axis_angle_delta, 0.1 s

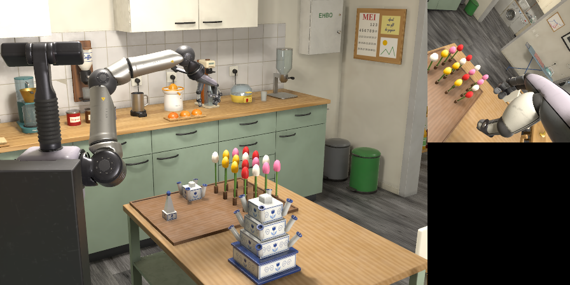R 399 -466 466, 0 0 -100, 51 -86 0, 48, tips 13 9 104, 19 70 106, 6 70 106, -8 34 55. Base. Camera -1342 -463 833, 96 -1 -28, -2 -100 -1

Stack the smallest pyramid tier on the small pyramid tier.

position: 5.8 1.0 -7.0; rotation: -0.13 0.02 0.99 0.9; gripper: 4.9; thumb: 0.0 0.0 0.0; index: 0.0 0.0 0.0; ring: 0.0 0.0 0.0
base: 0.0 0.0 0.0
